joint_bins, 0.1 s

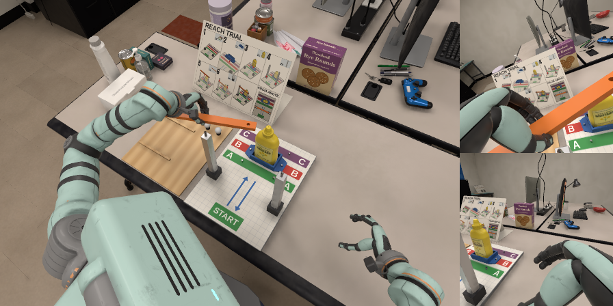R joints -2 62 12 133 90 -64 72, 405 -259 233, 7 69 -72, 99 -10 0, 68, tips 13 -1 104, 18 79 105, 4 80 106. L joints 56 59 -18 122 98 -121 116, 503 211 333, 8 -30 -95, -96 -26 0, 19, tips 13 -23 104, 17 -55 105, 4 -55 105. Torso joints 243. Base. Camera 97 -126 975, 44 28 -85, 46 -89 -6

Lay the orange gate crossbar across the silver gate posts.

128 128 128 128 128 128 128 217 128 128 128 128 128 128 128 128 128 135 120 123 128 131 127 125 13 128 128 128 128 128 128 128 128 128 128 128 128 128
